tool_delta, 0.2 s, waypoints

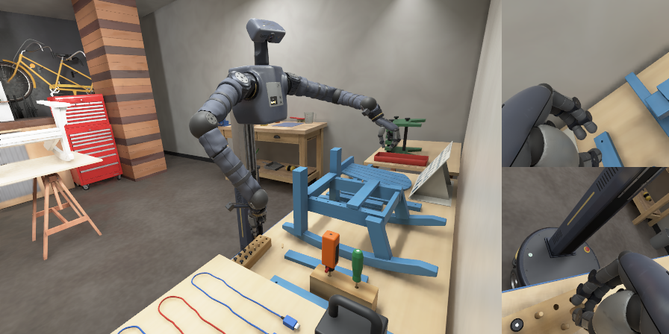R -26 559 884, 0 100 0, -8 0 100, 0, tips 15 40 124, 24 55 126, 6 52 125, -10 41 64, -21 39 58. L 642 306 1167, 0 100 0, -77 0 64, 17, tips 15 -31 124, 24 -62 125, 6 -63 125, -10 -40 66, -21 -39 60. Base. Camera 664, -2 30 95, 100 7 0

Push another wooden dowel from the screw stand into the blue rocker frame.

R463480473500500500500t500502499i500498499m500499500r500500500l500500500 L500500500500500500501t500500500i500500500m500500500r500500500l500500500 B500500500
